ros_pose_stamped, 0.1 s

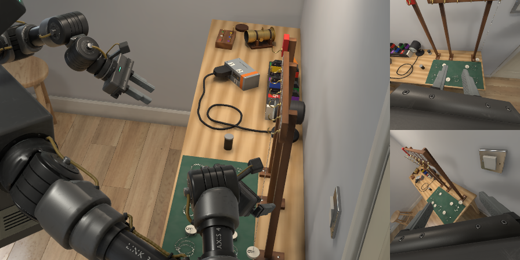R 503 -341 1189, 81 23 -54, 12 -96 -24, 110. L 564 136 1159, 67 -49 -56, -70 -67 -25, 34. Camera -297 -1083 2112, 53 62 -58, 79 -61 6
right_pose: {position: {x: 0.5029, y: -0.3407, z: 1.1885}, orientation: {x: -0.878, y: 0.001, z: -0.459, w: 0.134}}
right_gripper: {position: 0.1100}
left_pose: {position: {x: 0.5637, y: 0.1364, z: 1.1588}, orientation: {x: 0.788, y: -0.399, z: 0.462, w: 0.074}}
left_gripper: {position: 0.0340}

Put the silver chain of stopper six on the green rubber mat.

right_pose: {position: {x: 0.5020, y: -0.3401, z: 1.1895}, orientation: {x: -0.878, y: 0.000, z: -0.460, w: 0.134}}
left_pose: {position: {x: 0.5815, y: 0.0781, z: 1.1577}, orientation: {x: 0.801, y: -0.381, z: 0.455, w: 0.085}}
left_gripper: {position: 0.0298}
